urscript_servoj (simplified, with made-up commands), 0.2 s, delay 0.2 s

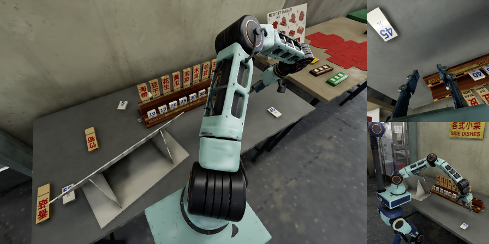R joints 37 61 -54 78 76 71 79, 373 -544 888, 41 1 -91, 9 100 5, 59. Torso joints 332. Base. Camera -15 100 1460, 53 -29 -80, -48 -88 0
servoj([0.6456, 1.0575, -0.9391, 1.3696, 1.3186, 1.2458, 1.3845])
rq_move(146)
set_torso([0.332])
set_base([0.000, 0.000, 0.0000])

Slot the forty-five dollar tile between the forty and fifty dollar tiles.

servoj([0.7294, 1.3707, -1.1689, 0.8001, 0.8989, 1.4681, 1.6864])
set_torso([0.334])
